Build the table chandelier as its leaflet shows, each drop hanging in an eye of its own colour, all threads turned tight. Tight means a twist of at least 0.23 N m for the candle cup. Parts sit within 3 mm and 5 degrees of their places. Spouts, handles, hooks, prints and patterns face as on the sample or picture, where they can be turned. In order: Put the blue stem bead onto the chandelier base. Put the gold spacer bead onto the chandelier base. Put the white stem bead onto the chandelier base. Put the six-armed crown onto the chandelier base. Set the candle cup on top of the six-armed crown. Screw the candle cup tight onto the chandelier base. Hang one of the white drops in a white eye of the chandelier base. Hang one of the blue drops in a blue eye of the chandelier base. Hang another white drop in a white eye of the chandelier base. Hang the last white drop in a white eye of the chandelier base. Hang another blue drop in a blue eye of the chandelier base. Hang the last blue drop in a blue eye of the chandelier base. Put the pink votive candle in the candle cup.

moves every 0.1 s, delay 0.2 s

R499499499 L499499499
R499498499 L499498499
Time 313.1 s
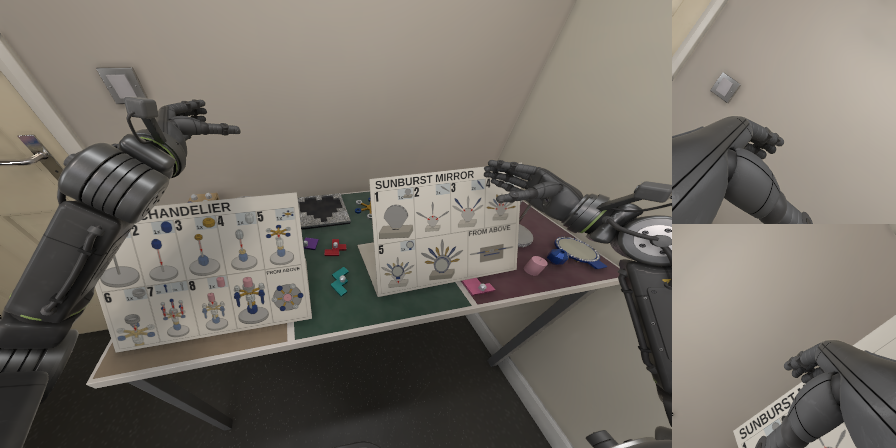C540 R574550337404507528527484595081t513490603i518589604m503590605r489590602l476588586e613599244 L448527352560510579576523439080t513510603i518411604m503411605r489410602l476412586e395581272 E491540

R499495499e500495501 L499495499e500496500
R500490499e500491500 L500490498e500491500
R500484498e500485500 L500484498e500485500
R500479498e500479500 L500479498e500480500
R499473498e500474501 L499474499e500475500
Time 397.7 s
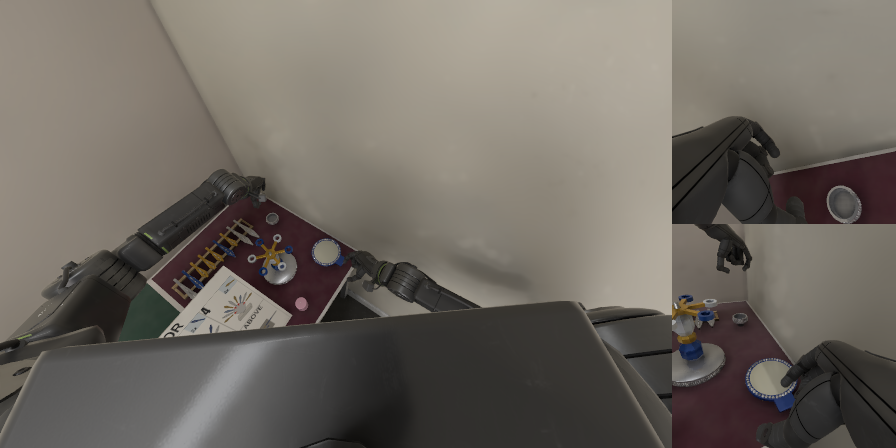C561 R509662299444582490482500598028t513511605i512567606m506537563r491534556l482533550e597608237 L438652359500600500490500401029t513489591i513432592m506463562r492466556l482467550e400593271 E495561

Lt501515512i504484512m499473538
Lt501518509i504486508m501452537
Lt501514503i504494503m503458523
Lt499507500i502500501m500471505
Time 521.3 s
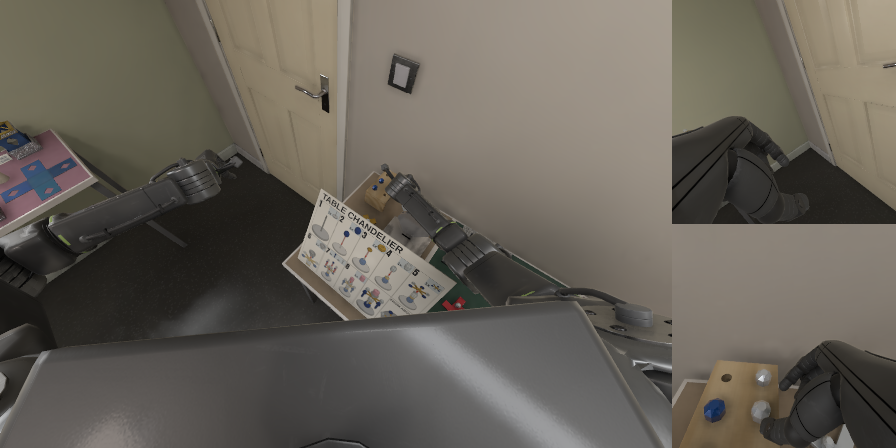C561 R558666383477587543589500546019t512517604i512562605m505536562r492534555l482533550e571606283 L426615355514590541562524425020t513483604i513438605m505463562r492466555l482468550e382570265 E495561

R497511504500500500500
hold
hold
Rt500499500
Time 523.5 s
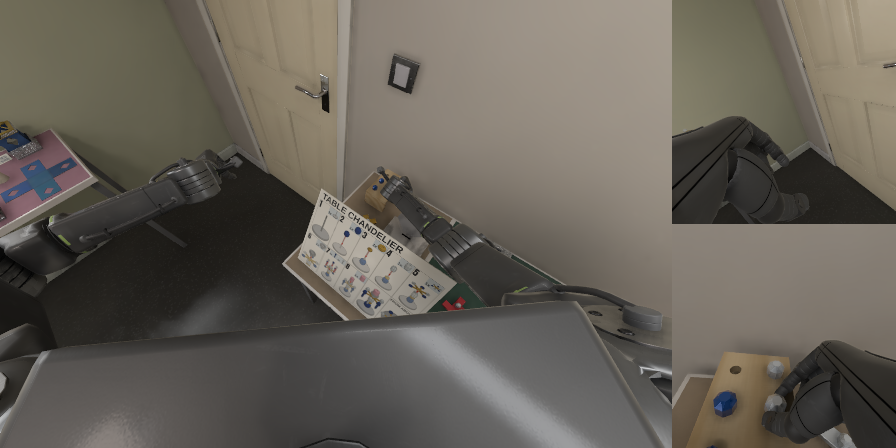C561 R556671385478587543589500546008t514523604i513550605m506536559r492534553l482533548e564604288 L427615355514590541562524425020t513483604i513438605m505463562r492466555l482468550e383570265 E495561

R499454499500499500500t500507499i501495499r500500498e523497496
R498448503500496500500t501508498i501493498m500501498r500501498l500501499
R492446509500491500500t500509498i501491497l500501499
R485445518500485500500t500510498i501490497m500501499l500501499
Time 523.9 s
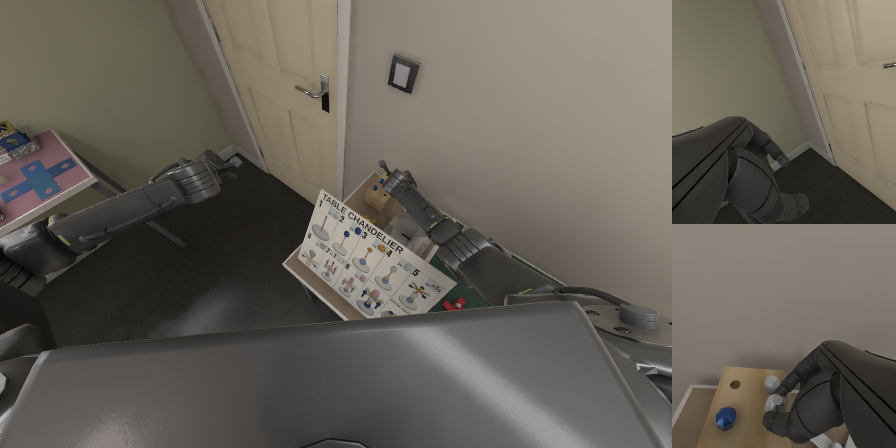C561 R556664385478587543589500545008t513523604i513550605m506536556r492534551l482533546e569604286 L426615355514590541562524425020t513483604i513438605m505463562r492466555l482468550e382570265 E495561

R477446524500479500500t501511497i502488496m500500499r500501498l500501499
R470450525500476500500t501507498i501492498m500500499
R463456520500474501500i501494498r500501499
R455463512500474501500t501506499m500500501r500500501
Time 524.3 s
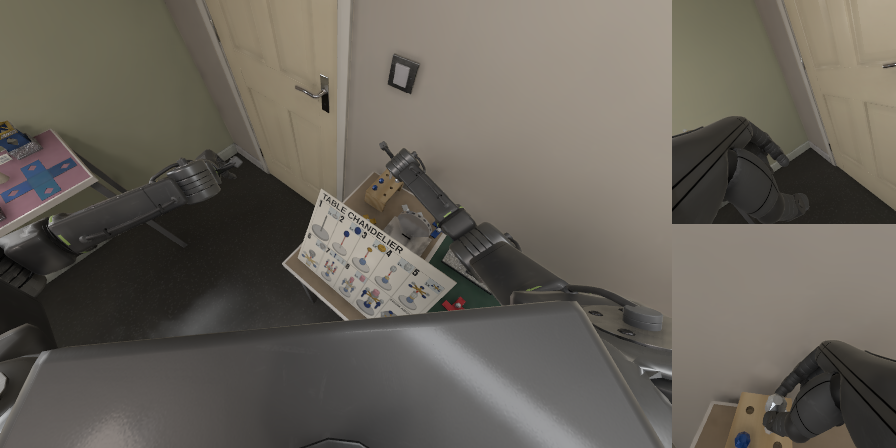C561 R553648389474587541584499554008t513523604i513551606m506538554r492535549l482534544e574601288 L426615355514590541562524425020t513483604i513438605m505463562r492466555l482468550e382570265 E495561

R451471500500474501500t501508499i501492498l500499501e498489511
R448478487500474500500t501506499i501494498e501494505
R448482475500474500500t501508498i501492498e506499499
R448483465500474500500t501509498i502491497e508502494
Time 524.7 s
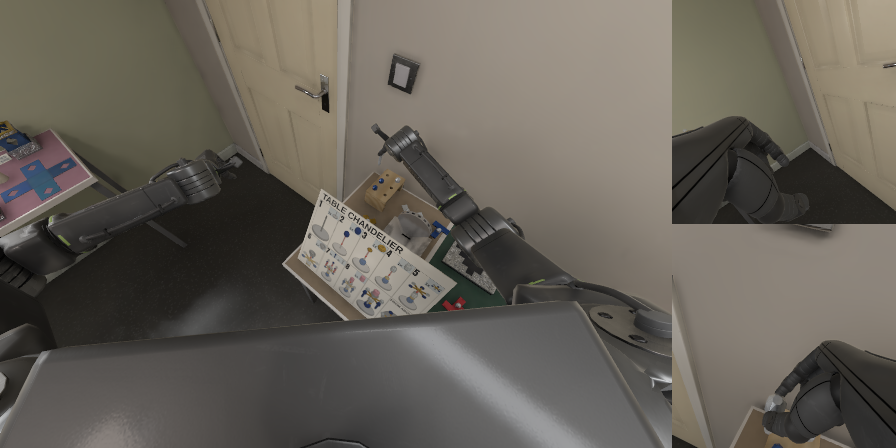C561 R539634395463588531564500577009t513523605i513551606m506537555r492535549l482535544e573596293 L426615355514590541562524425020t513483604i513438605m505463562r492466555l482468550e382570265 E495561

R449482459500475501500t501510497i502490497m500500499r500500499l500501499e509503493
R453479456500477501500t501511497i502488496r499501499
R460480460500481501500t501512497m500500498r499501498
R469481467500485501500t501513497i502487496l500500499
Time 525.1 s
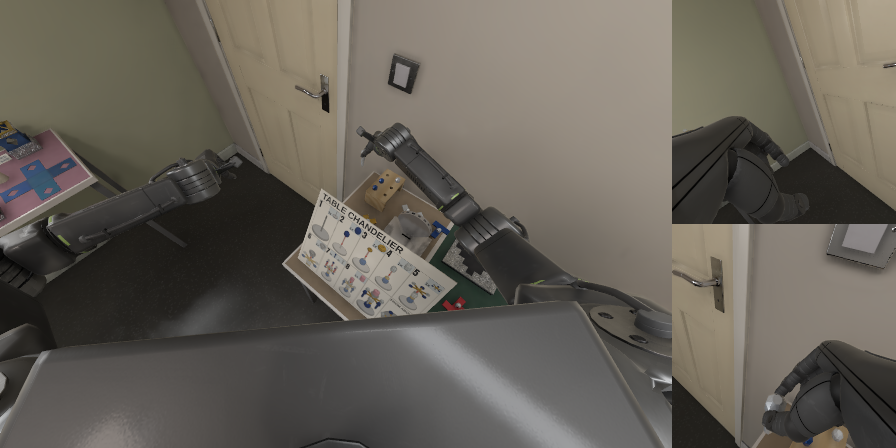C561 R523628386456588520541499591008t513523605i514551606m506537555r492535549l482534545e575596292 L426615355514590541562524425020t513483604i513438605m505463562r492466555l482468550e382570265 E495561

R480486477
R489491486499495500500
Rt501511497i501489496
R499498497t501507498i500492497
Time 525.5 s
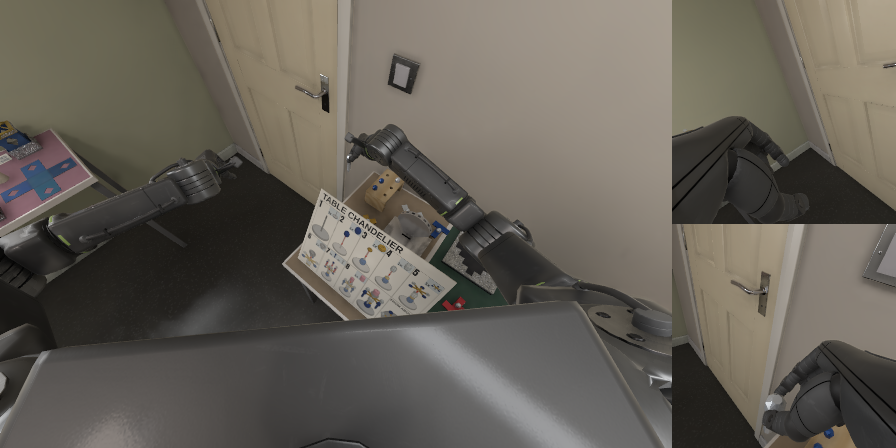C561 R512622376453587513525499597008t513524605i514551606m506537553r491536547l481535543e577596291 L426615355514590541562524425020t513483604i513438605m505463562r492466555l482468550e382570265 E495561

Rt501505499i500493498m500500501r500500501l501500501
Ri500494498m500500502r500499502
Rt500507498l501499502
Rm500500502 B500500498
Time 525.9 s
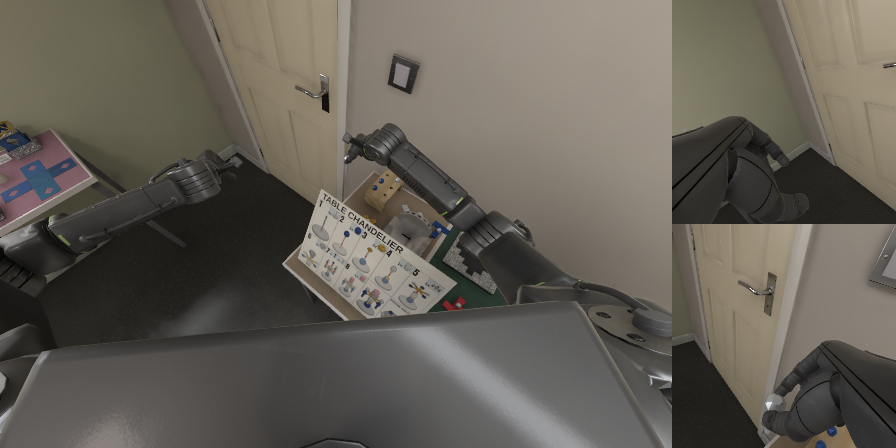C561 R510621374453588511523500597008t514523605i513551606m506537553r491536547l481535543e577596291 L426615355514590541562524425020t513483604i513438605m505463562r492466555l482468550e382570265 E495561

B500500491
B500500482
B500500471
B500499462
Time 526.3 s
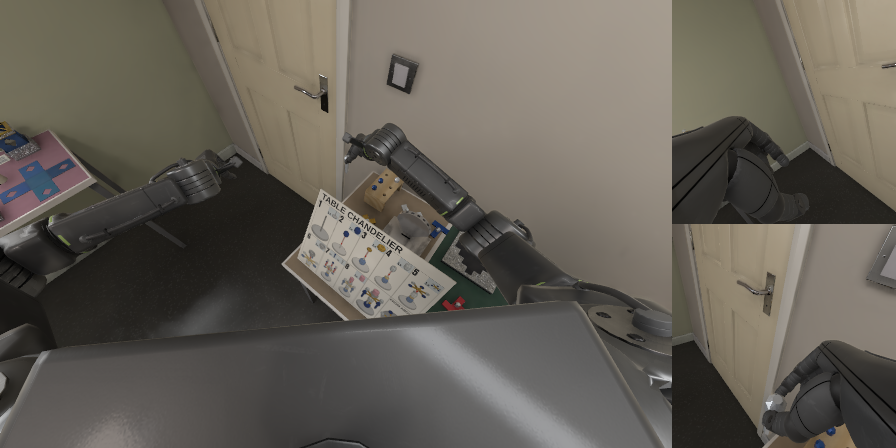C561 R510621374453588511523500597008t513523604i513551606m506537555r491535549l482534545e577596291 L427615355514590541562524425020t513483604i513438605m505463562r492466555l482468550e383570265 E495561

B500499453
B500499445
B500499438
B500499432
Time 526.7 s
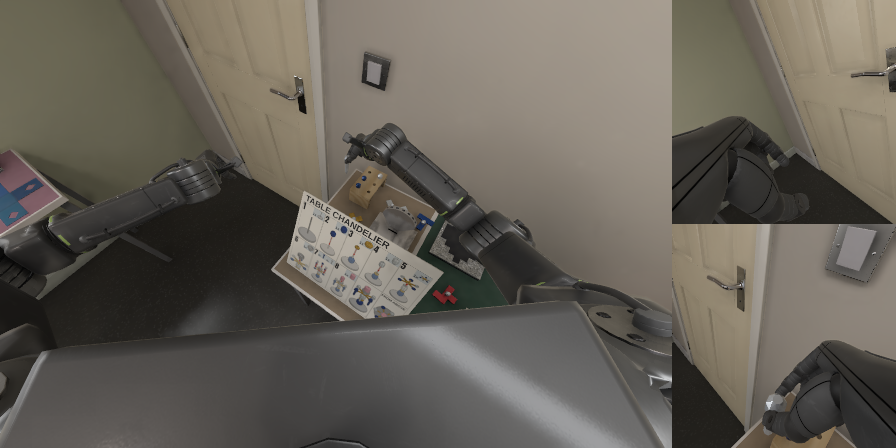C561 R510621374453588511523500597008t513523604i513551606m506537555r491535549l482534545e578596291 L427615355514590541562524425020t513483604i513438605m505463562r492466555l482468550e383570265 E495561

B500499427
B500499422
B500499419
B500499417
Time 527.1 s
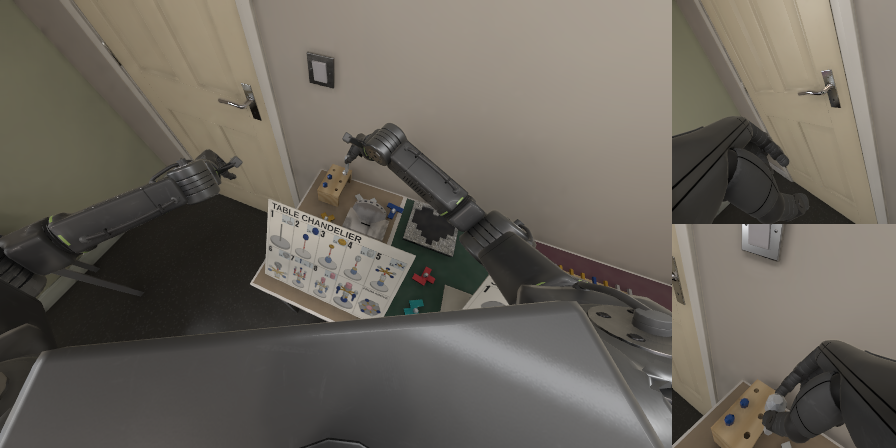C561 R510621374453588511523500597008t513523604i513551606m506537555r491535549l482534545e577596291 L427615355514590541562524425020t513483604i513438605m505463562r492466555l482468550e383570265 E495561

B500499417
B500499418
B500499420
B501499423
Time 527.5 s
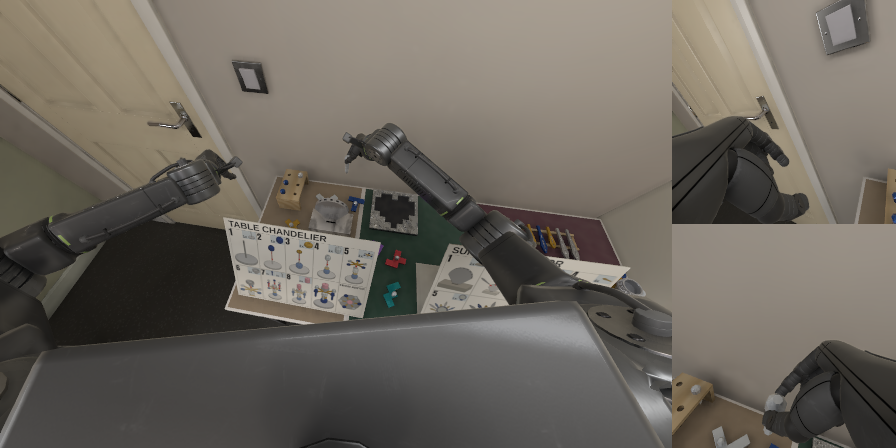C561 R510621374453588511523500597008t513523604i513551606m506537555r491535549l482534545e580596288 L426615355514590541562524425020t513483604i513438605m505463562r492466555l482468550e384570269 E495561

B501499427
B500499432
B500499439
B500499446
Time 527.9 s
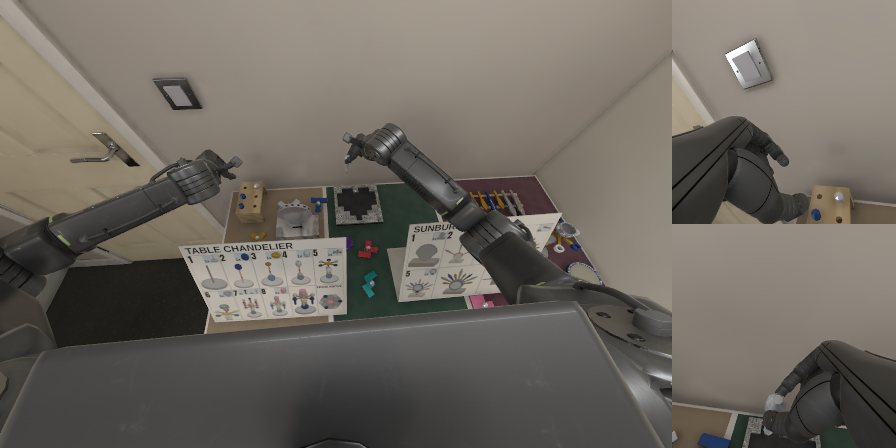C561 R510621374453588511523500597008t513523604i513551606m506537555r491535549l482534545e579596289 L426615355514590541562524425020t513483604i513438605m505463562r492466555l482468550e384570268 E495561

B500500454
B500500463
B500500473
B500499483
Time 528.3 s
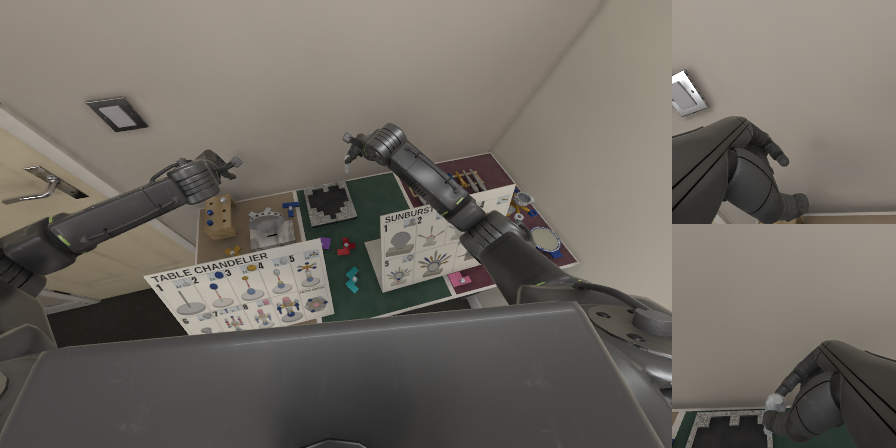C561 R510621374453588511523500597008t513523604i513551606m506537555r491535549l482534545e577596291 L426615355514590541562524425020t513483604i513438605m505463562r492466555l482468550e382570265 E495561

B500500492
hold
hold
hold
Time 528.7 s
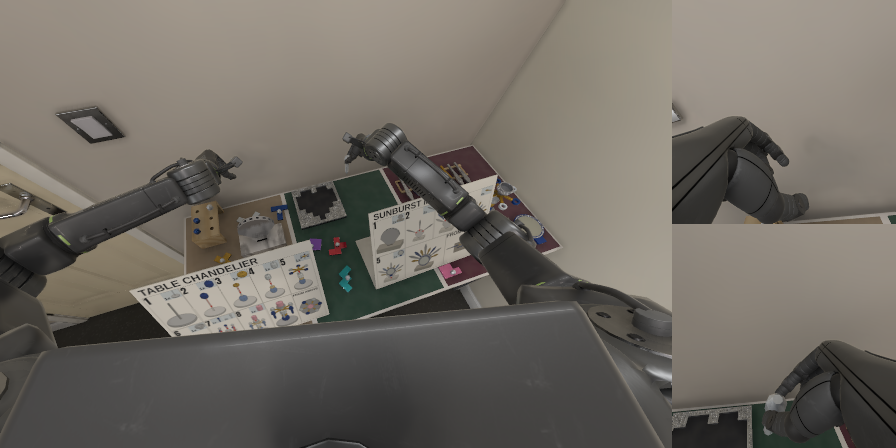C561 R510621374453588511523500597008t513523604i513551606m506537555r491535549l482534545e577596291 L426615355514590541562524425020t513483604i513438605m505463562r492466555l482468550e382570265 E495561

hold
hold
L496504499500498500500
L488511499499495499500
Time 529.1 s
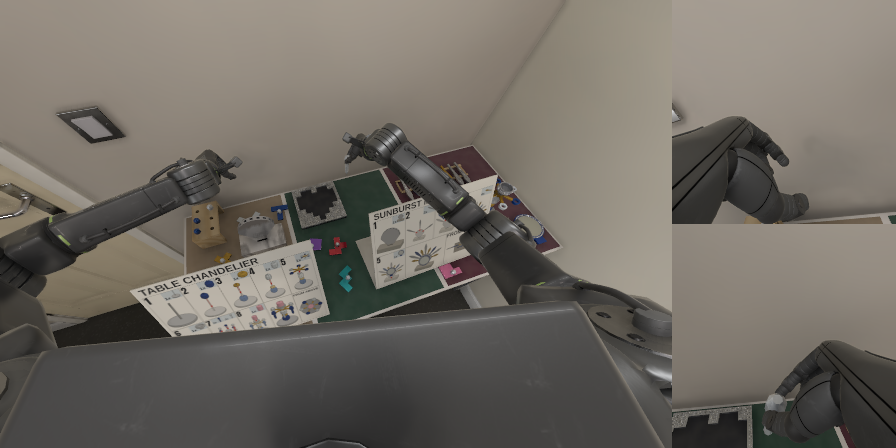C561 R510621374453588511523500597008t513523604i513551606m506537555r491535549l482534545e577596291 L427615355514590541562524425020t513483604i513438605m505463562r492466555l482468550e383570265 E495561

L476521499498491498500
L466529498497486497500
L458535498496482496500
L454538497496478495500
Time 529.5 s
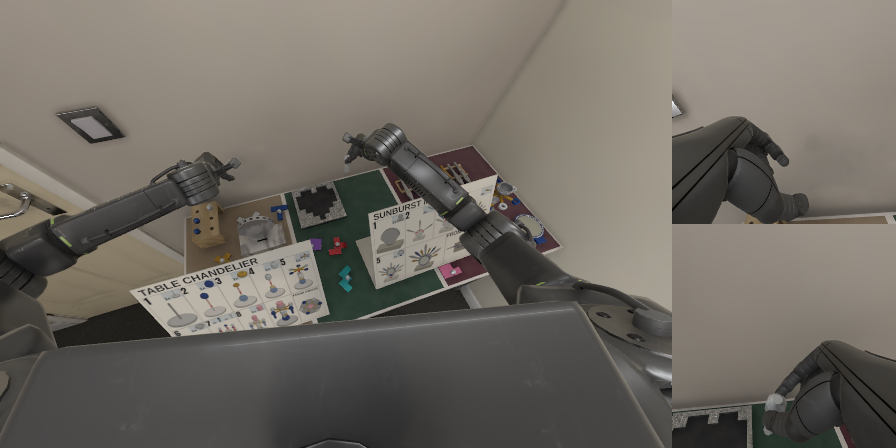C561 R510621374453588511523500597008t513523604i513551606m506537555r491535549l482534545e577596291 L423617355513590540565523427020t513483604i513438605m505463562r492466555l482468550e382571264 E495561

L453539497496477494500
L454539497497476494500e506510503
L455539498497476494500
L456539499497476494500
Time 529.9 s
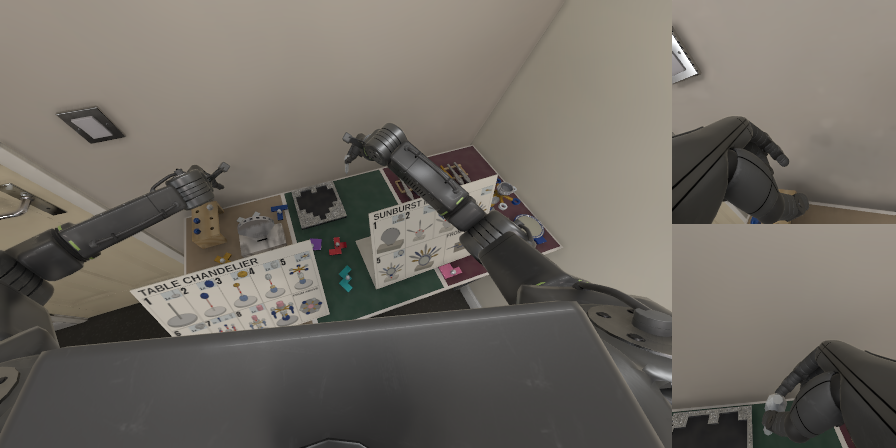C561 R510621374453588511523500597008t513523604i513551606m506537555r491535549l482534545e577596291 L410629355510592539580516442020t513483604i513438605m505463562r492466555l482468550e383574263 E495561

L456542500497476494500
L458544501498476494500
Rt500506499i501493498r500500501 L461547503498477494500
L467547505499479494500
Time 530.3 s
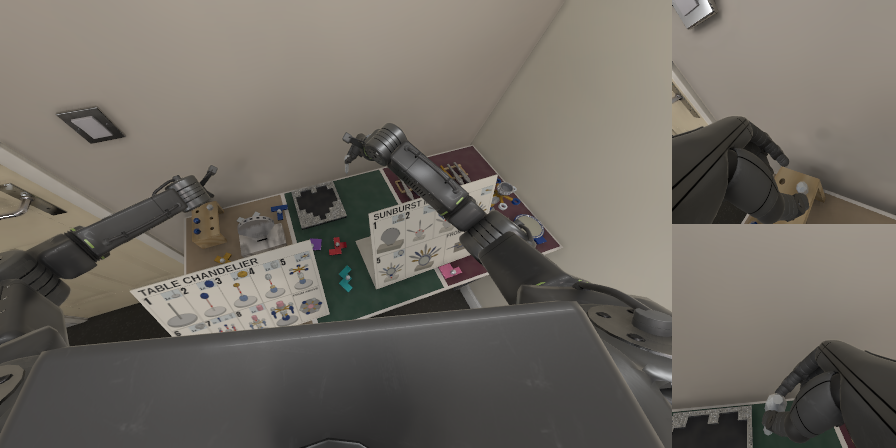C561 R510621374453588511523500597008t513523604i513551606m506537555r491535549l482534545e577596291 L397640355507592538591509460020t513483604i513438605m505463562r492466555l482468550e386577264 E495561

L477541506499483496500
L487532506500488497500
L494520504500493499500
hold
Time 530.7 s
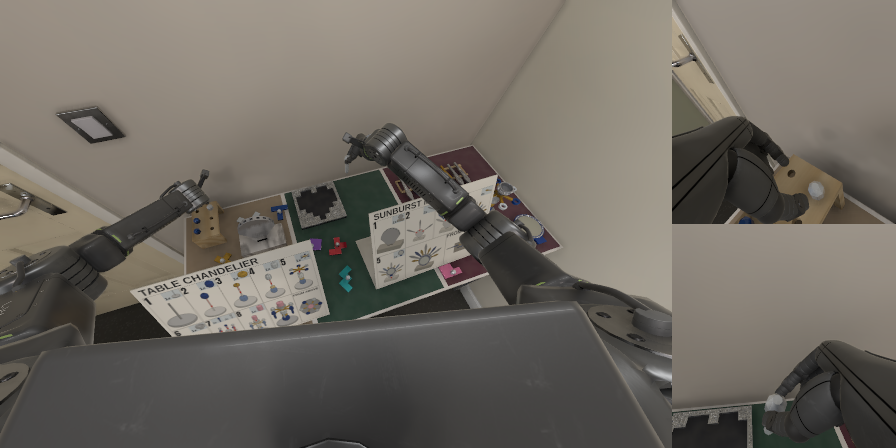C561 R510621374453588511523500597009t513523605i513551606m506537555r491535550l482534545e577596291 L384656357504593537599501485020t513483604i513438605m505463562r492466555l482468550e393584269 E495561

L500503500
hold
hold
hold
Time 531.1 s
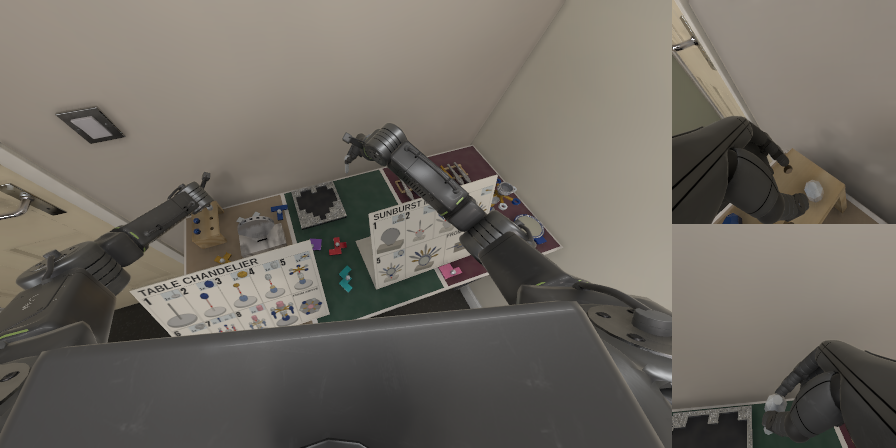C561 R510621374453588511523500597009t513523605i513551606m506537555r491535550l482534545e577596291 L382662358503593537600500491020t513483604i513438605m505463562r492466555l482468550e397587272 E495561

L501506502
L502512505
L502518507
L502520508
L502520507
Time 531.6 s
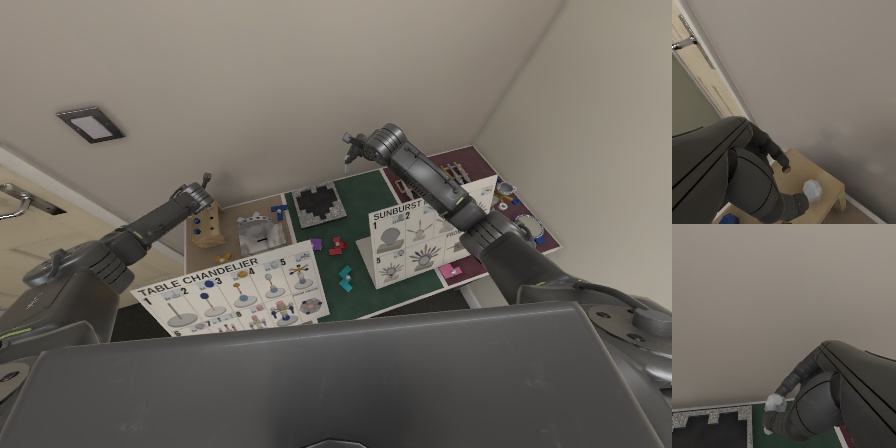C561 R510621374453588511523500597009t513523605i513551606m506537555r491535550l482534545e577596291 L382663359503593537600500491020t513483604i513438605m505463562r492466555l482468550e399588273 E495561

L502518506
L502512504500500500500
hold
hold
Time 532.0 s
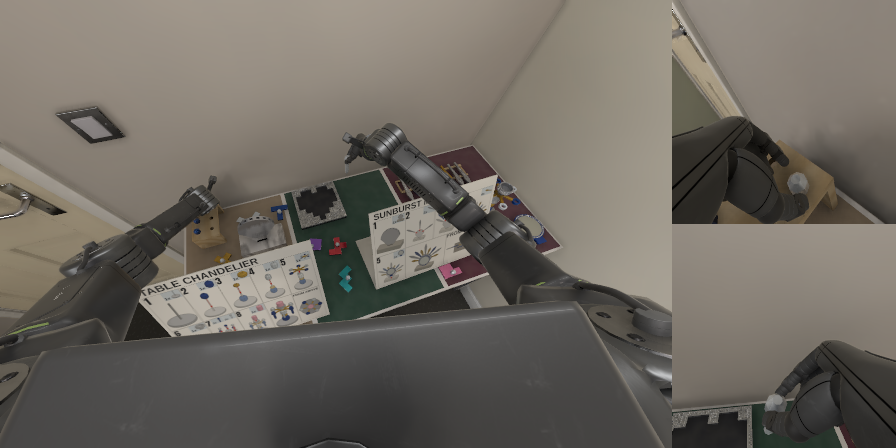C561 R510621374453588511523500597009t513523605i513551606m506537555r491535550l482534545e577596291 L383670362503593537600500491020t513483604i513438605m505463562r492466555l482468550e406591277 E495561

hold
hold
hold
Lt500495500i500505500
hold
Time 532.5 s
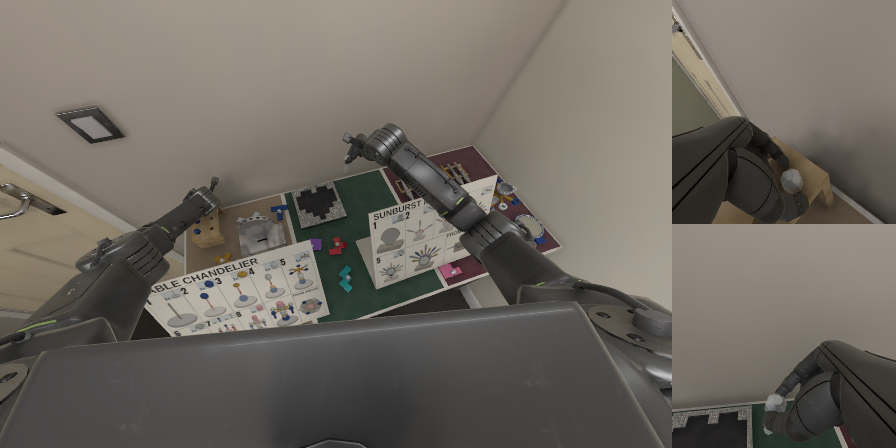C561 R510621374453588511523500597009t513523605i513551606m506537555r491535550l482534545e577596291 L383672363503593537600500491020t513483604i513438605m505463562r492466555l482468550e409592279 E495561

Lt499500500i500505500
Li500505500
Li500505500
Li500505500
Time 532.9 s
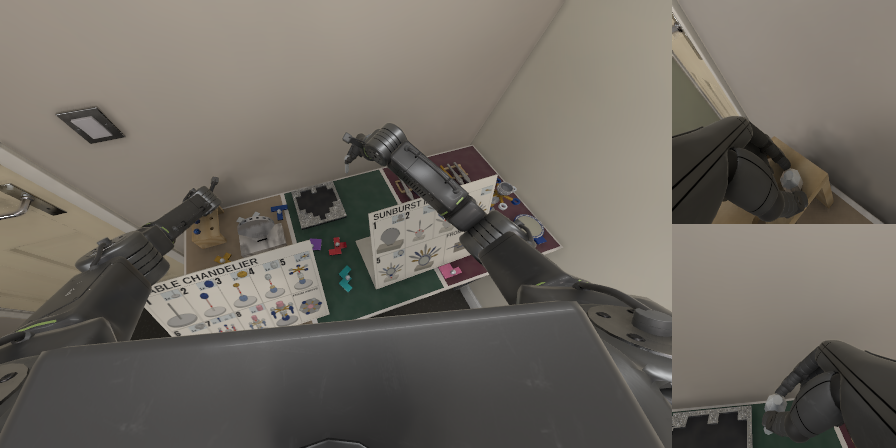C561 R510621374453588511523500597009t513523605i513551606m506537555r491535550l482534545e577596291 L383672363503593537600500491016t513481605i513442605m505463562r492466555l482468550e409592279 E495561

Li500505500
Li500505500
Li501506500
Lt500498500i501502499
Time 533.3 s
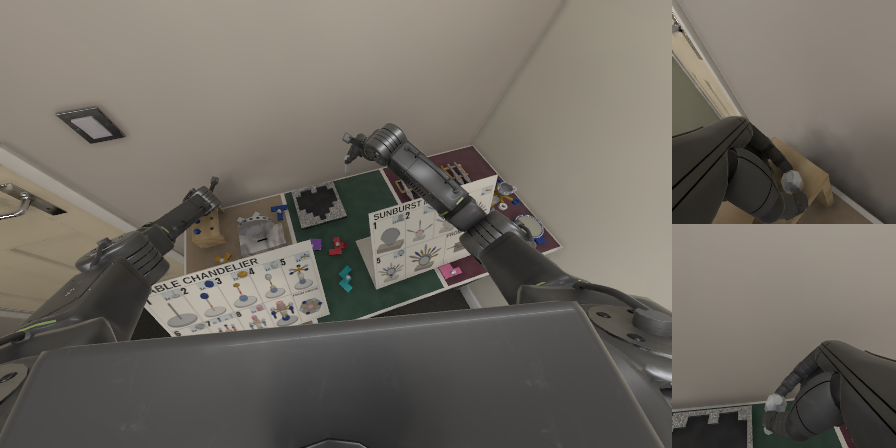C561 R510621374453588511523500597009t513523605i513551606m506537555r491535550l482534545e577596291 L383672363503593537600500491014t513482604i513448606m505463562r492466555l482468550e409592279 E495561

Lt500493499i501506498m500500499r500500499
Lt501488498i502509496m500500497r500500497l501499498
L501495498t501487497i502511496
L501487498t500491498i501509497m500500497e489493498
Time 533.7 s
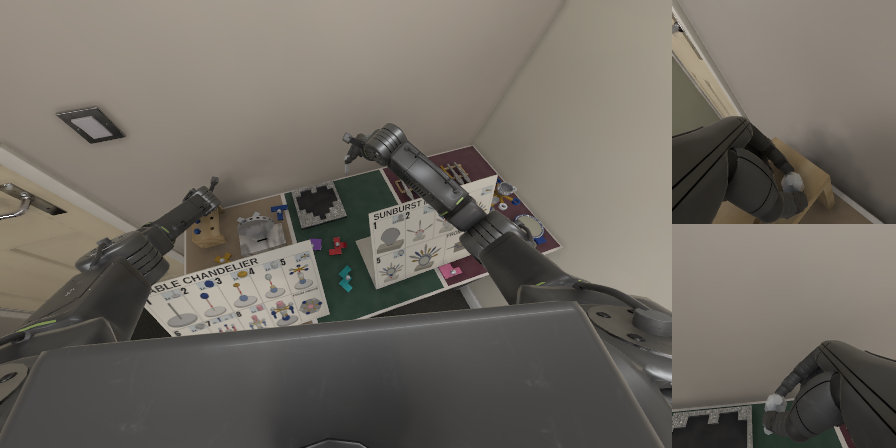C561 R510621374453588511523500597009t513523605i513551606m506537555r491535550l482534545e577596291 L383672363503593537600500491011t513481604i514452605m505463562r492466555l482468550e409592279 E495561

L500476498t500494499i500506498m500500497r500500498l500500498
L500464498t500496500i500505499r500500498
L501455498500501500500m500500497r500500498l500500498
L502449498500503500500t501494499i501506498r500499498
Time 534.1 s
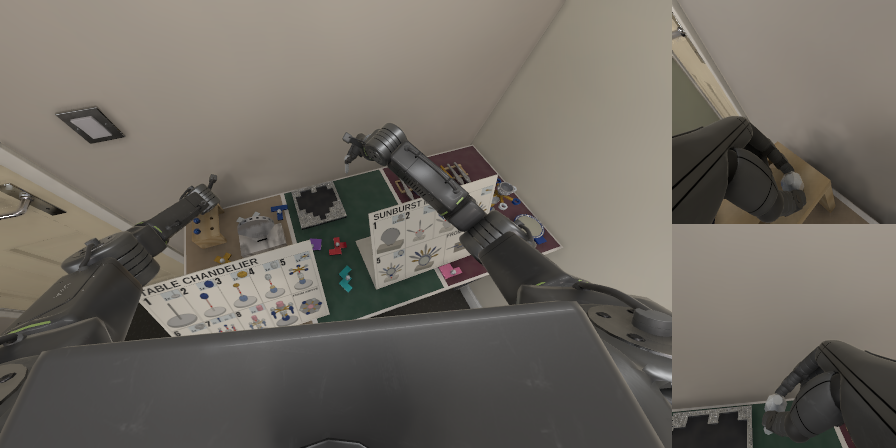C561 R510621374453588511523500597009t513523605i513551606m506537555r491535550l482534545e577596291 L383667362503593537600500491010t513480604i513452605m505463558r492466552l482467547e406590278 E495561

L508444499500507499500t501492498i501508497m500500498l500499499
L515439500500512499500t501491498m500500498r500499498l500499498e470472486
L524437500500518500500t501489498i501509497e471471486
L533438500500522500500t501488497i502510496m500500498r500499498e475472487
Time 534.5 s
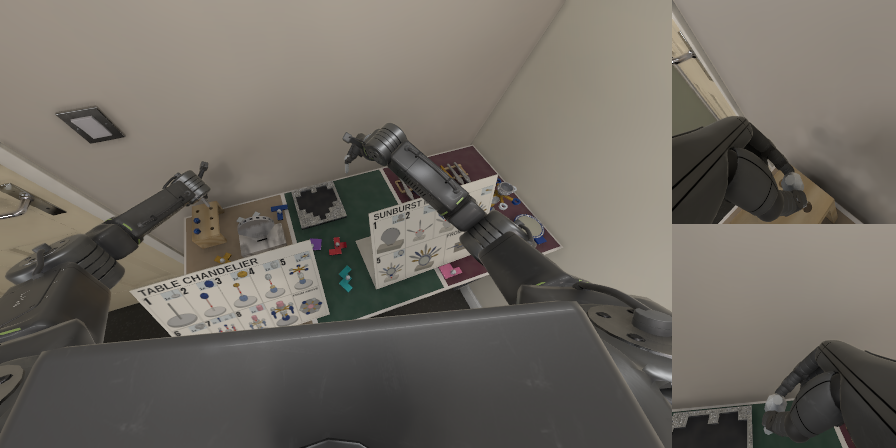C561 R510621374453588511523500597009t513523605i513551606m506537555r491535550l482534545e577596291 L384655362504593537599500489010t513480605i514452605m506463556r492466550l482466545e396584274 E495561

L540443500500524500500i502511496l500499499e480475490
L545448500500525500500
L550456501500525500500m500499499r500499499
L554464502500526500500
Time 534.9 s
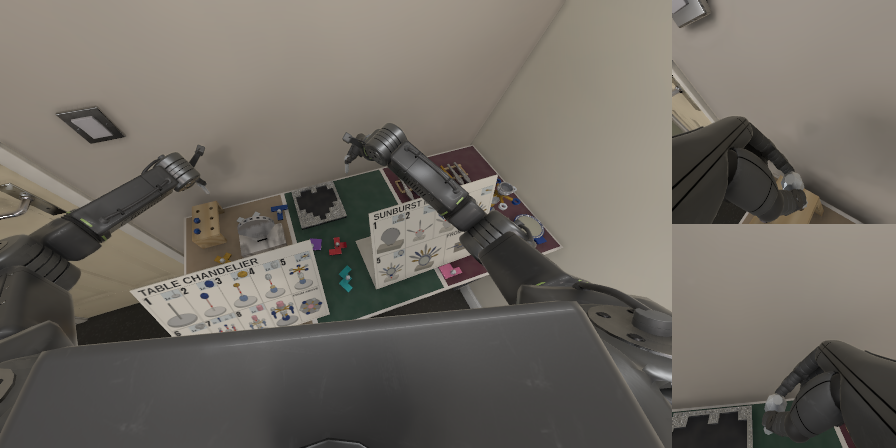C561 R510621374453588511523500597009t513523605i513551606m506537555r491535550l482534545e577596291 L392636363511593536595500469009t513479604i514452605m506463553r492465548l482466544e387575269 E495561

L559474502500526500500
L562482502500526500500
L565492502500526499500
L567500502500525499500e513505516
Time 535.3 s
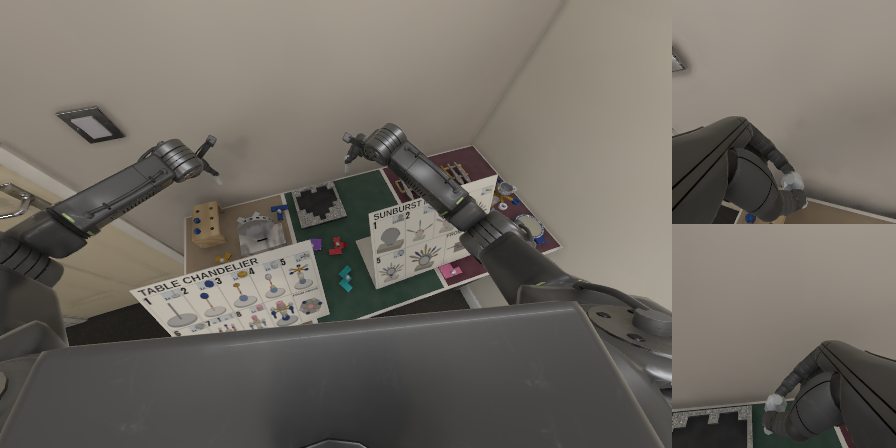C561 R510621374453588511523500597009t513523605i513551606m506537555r491535550l482534545e577596291 L408624363520593531584500445010t513479604i514452605m506462553r492464547l482465543e385571269 E495561

L567507502500524499500t501493498i501508497e516507518
L565512502500522500500t501494499i501507498e519509520
L557513502500519500500t501496499i501505498m500501501r500500501
L545511501500514500500m500501502l501501501
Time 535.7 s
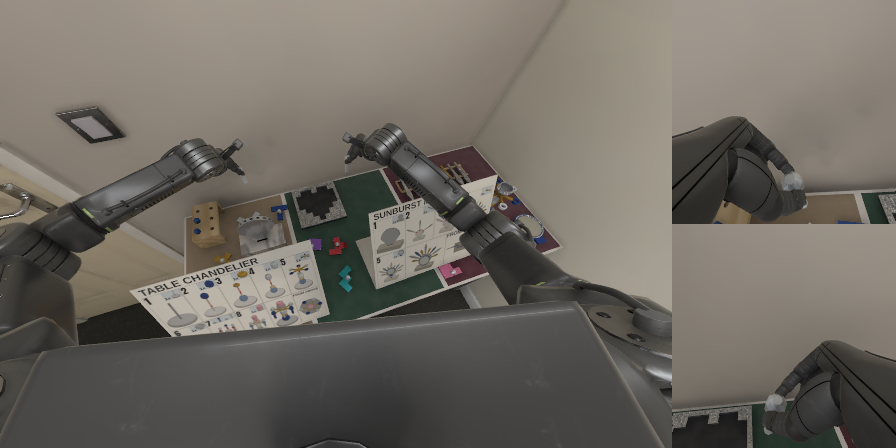C561 R510621374453588511523500597009t513523605i513551606m506537555r491535550l482534545e577596291 L428623364528593525566500425010t513479604i514452605m506462553r492464547l482465543e388573273 E495561

L531508500500509500500t500495499m500501503r500501502
Ll501501502
Lt500494499i500504499
L503500499501501499500
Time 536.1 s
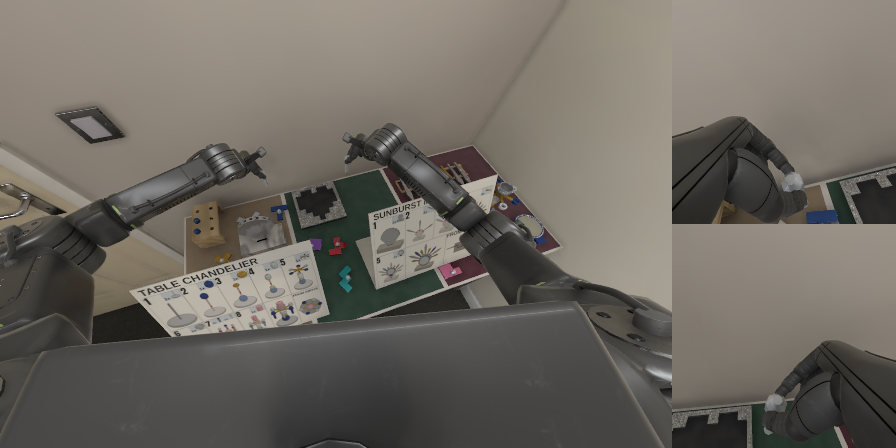C561 R510621374453588511523500597009t513523605i513551606m506537555r491535550l482534545e577596291 L444627364532593519552500415010t513480604i514452605m506463554r492464548l482466544e393576277 E495561

hold
hold
L500499499500500500500
B501497496
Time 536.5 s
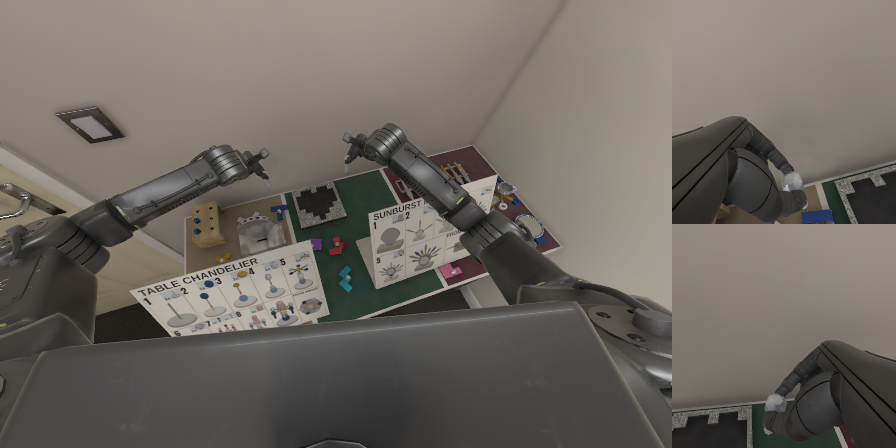C561 R510621374453588511523500597009t513523605i513551606m506537555r491535550l482534545e577596291 L446627364533593519550500414010t513480604i513451605m506463556r492465550l482466545e394576278 E495561

B506487486
B511472471
B516459457
B519450446
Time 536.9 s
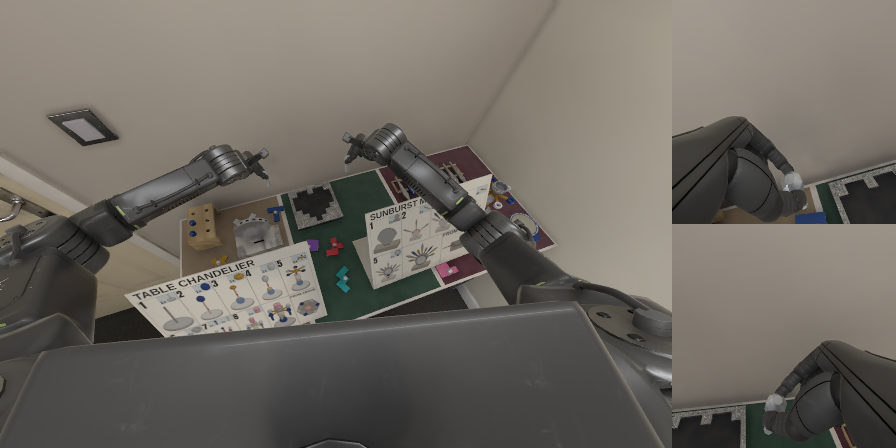C561 R511621375454588511523500597009t513523605i513551606m506537555r491535550l482534545e578596292 L447627365533592519550500414010t513480604i513451605m506463556r492465550l482466545e395576277 E495561

B521446441
B520446442
Lt500496499i501506498 B518451448
B515461458
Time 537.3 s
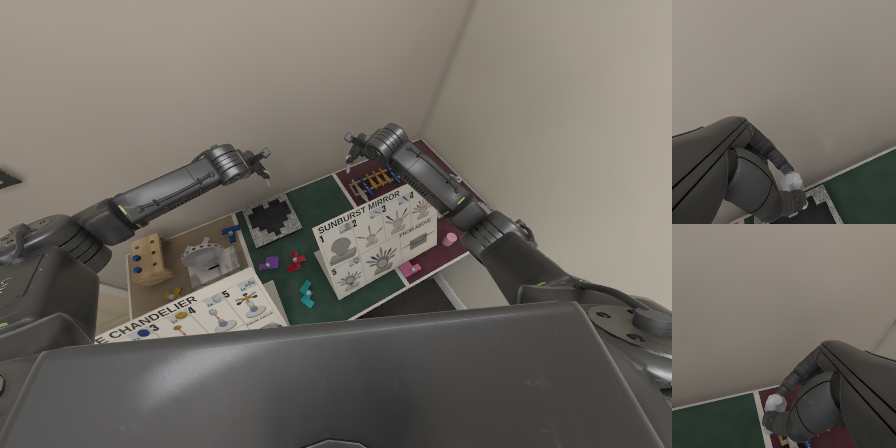C561 R511622374453588511523500597009t513523605i513551606m506537555r491535550l482534545e578596290 L447628364532593519550500413010t513480604i513451605m506463556r492465550l482466545e395576277 E495561

B510474471
B505488486
B505492490
B513486481
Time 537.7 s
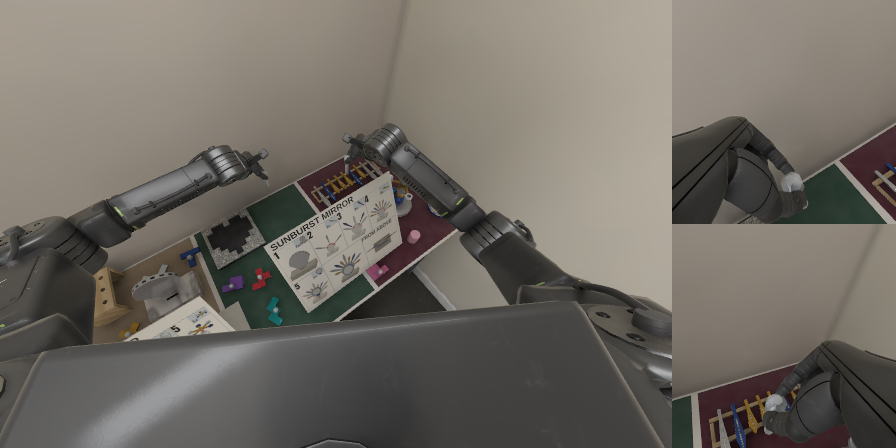C561 R509621373452587511523500597009t513523605i513551606m506537555r491535550l482534545e575596290 L445627364532593519550500414010t513480604i513452605m506463556r492465550l482466545e391576276 E495561

B522473465
B530462452
B535455443
B537453440
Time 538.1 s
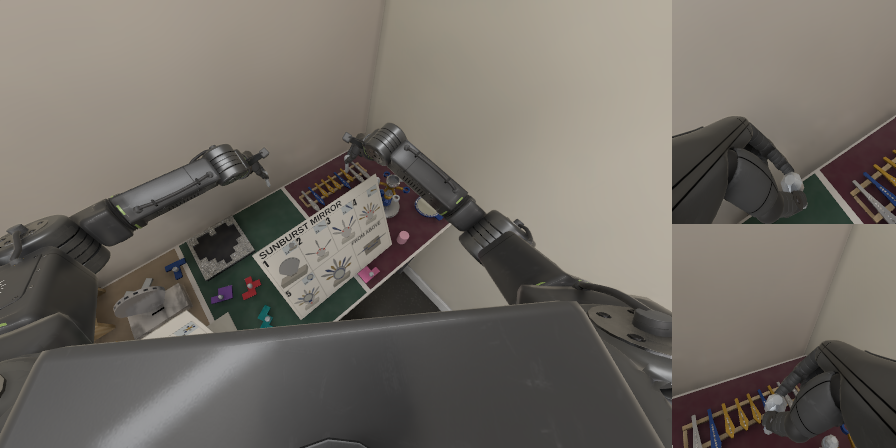C561 R512620375454588512523499597009t513523605i513551606m506537555r491535550l482534545e581596294 L447627366534592520550500414010t513480604i513452605m506463556r492465550l482466545e399576281 E495561

B535455442
B531461450
B524470461
B514482476
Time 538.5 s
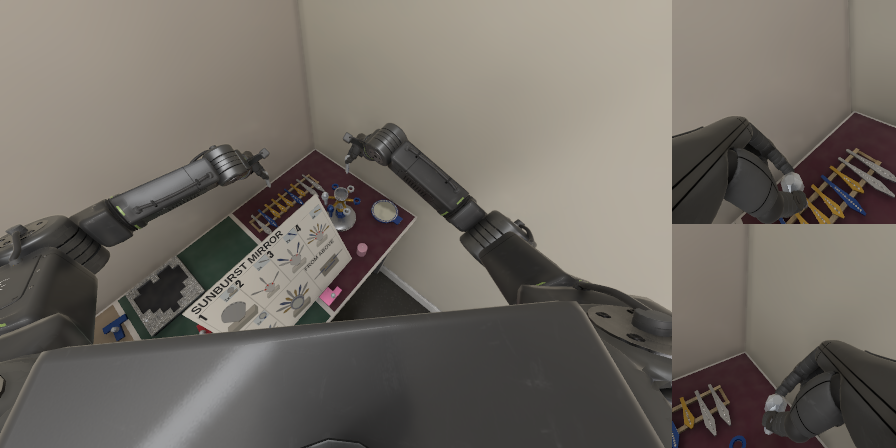C561 R510622373453587510523501597009t513523605i513551606m506537555r491535550l482534545e572596288 L445628363532593518550500414010t513480604i513452605m506463556r492465550l482466545e389576272 E495561

hold
hold
hold
hold
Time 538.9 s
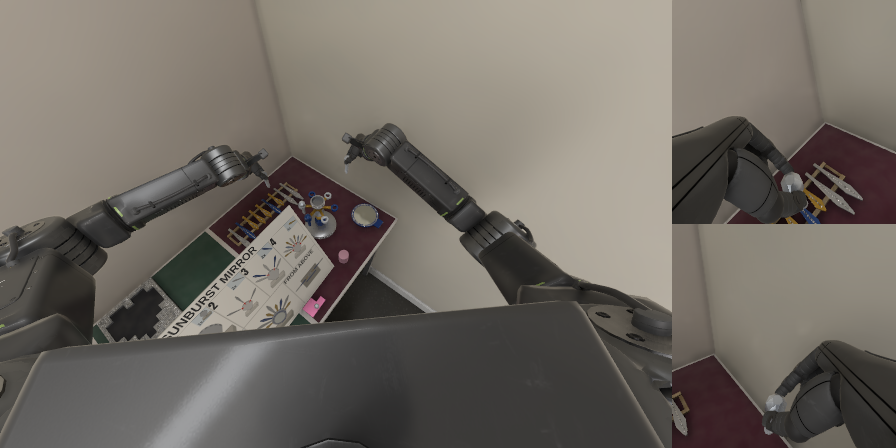C561 R509622373452587511523501597009t513523605i513551606m506537555r491535550l482534545e575596289 L445627363532593519550500414010t513480604i513452605m506463556r492465550l482466545e391576276 E495561

hold
hold
hold
hold
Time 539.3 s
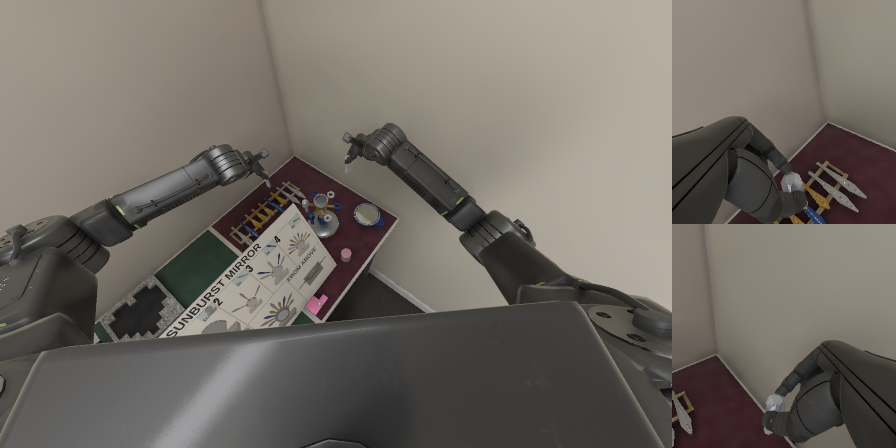C561 R511621374453588511523500597009t513523605i513551606m506537555r491535550l482534545e578596292 L446627365533593519550500414010t513480604i513452605m506463556r492465550l482466545e395576278 E495561

hold
hold
hold
hold
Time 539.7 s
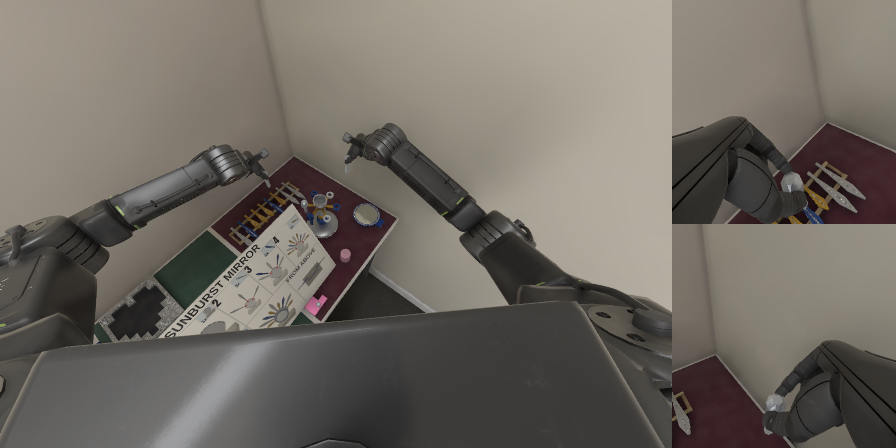C561 R510621374453588511523500597009t513523605i513551606m506537555r491535550l482534545e577596291 L446627364533593519550500414010t513480604i513452605m506463556r492465550l482466545e394576278 E495561

hold
hold
R497502493
R494505486501499500500
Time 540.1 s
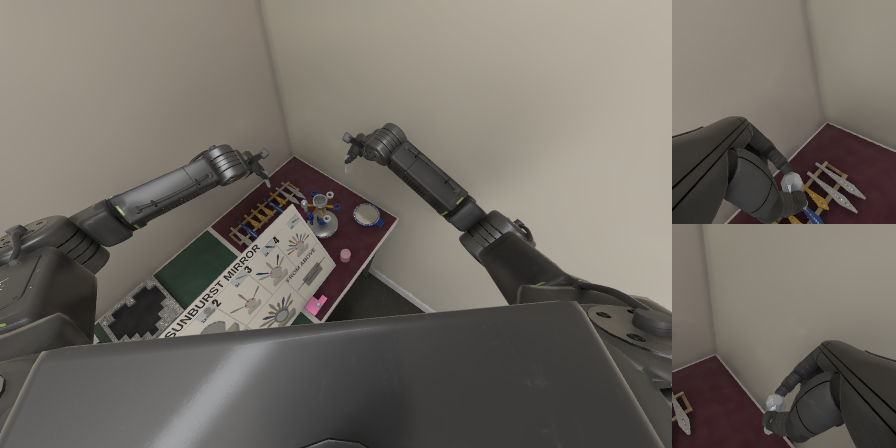C561 R510621374453588511523500597009t513523605i513551606m506537555r491535550l482534545e577596291 L446627364533593519550500414010t513480604i513452605m506463556r492465550l482466545e394576278 E495561

R490505474502497500500
R486501462503495500500
R483496451503494500500
R480495444502493499500
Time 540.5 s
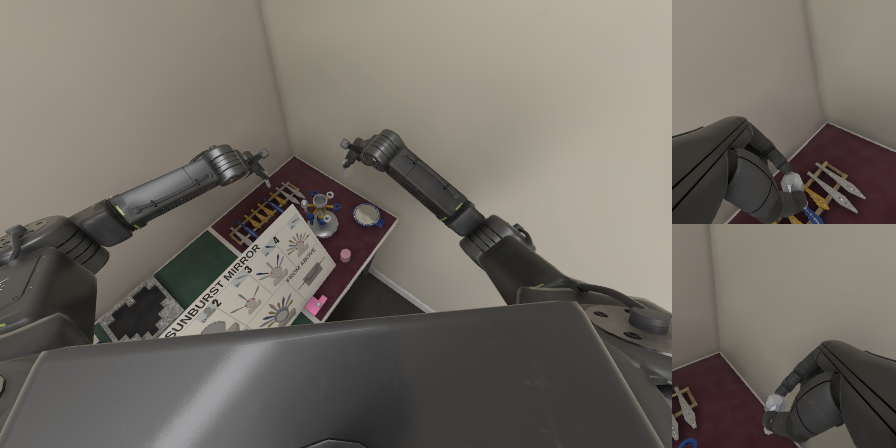C561 R508623370453588511521499598009t513523605i513551606m506537555r491535550l482534545e578598289 L446627364533593519550500414010t513480604i513452605m506463556r492465550l482466545e394576278 E495561

R477505444501493500500t501508498i501491497r500500499
R475519448499494500500t501509498i502490497m500500499l500501499e499515481
R475531457498495500500t501511497i502489496r500501498
R478537466497496500500t501509497i502491497m500500498l500501498
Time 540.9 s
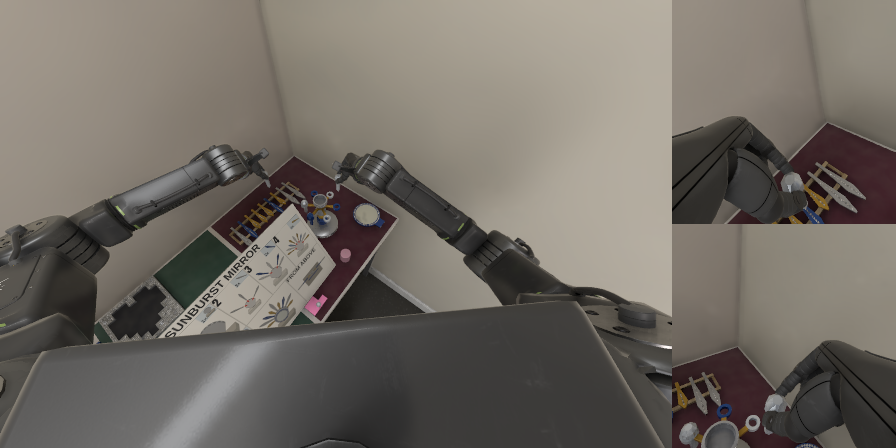C561 R502623354453588510515496599008t513523605i513551606m506537555r491535550l482534545e580602283 L446627364533593519550500414010t513480604i513452605m506463556r492465550l482466545e394576278 E495561

R483534476497497501500t501506498i501494498m500500499l500500499
R488528483t501506499m500500501l501500500
R494518490498498500500r500499501l501499501
R497509494499499500500
